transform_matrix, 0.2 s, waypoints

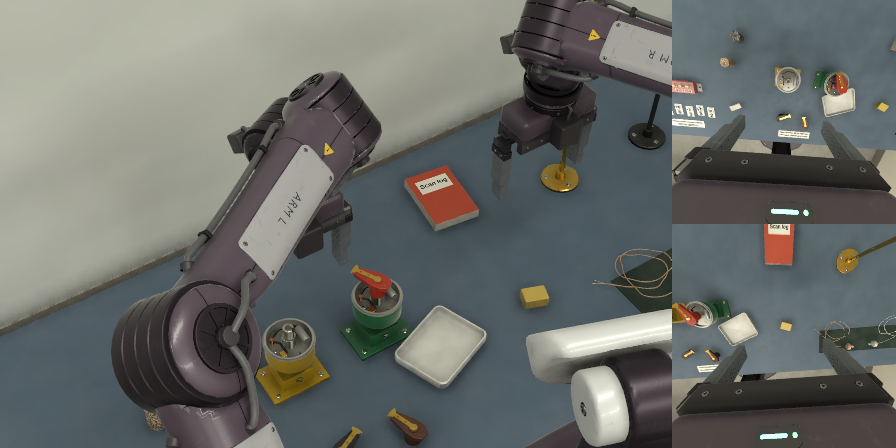R 517 -331 238, 0 0 -100, 0 -100 0, 110. L 512 27 267, 0 0 -100, 0 -100 0, 110. Camera -183 372 1208, 58 -33 -74, -52 -86 -2
right matrix: 1.000 0.003 0.001 0.517 0.003 -1.000 0.002 -0.331 0.001 -0.002 -1.000 0.238; gripper: 0.110
left matrix: 1.000 0.000 -0.002 0.512 0.000 -1.000 0.002 0.027 -0.002 -0.002 -1.000 0.267; gripper: 0.110

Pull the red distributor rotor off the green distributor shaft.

right matrix: 0.956 0.236 0.173 0.518 0.228 -0.971 0.069 -0.220 0.184 -0.026 -0.983 0.224; gripper: 0.074
left matrix: 1.000 0.001 -0.001 0.511 0.001 -1.000 0.001 0.059 -0.001 -0.001 -1.000 0.266
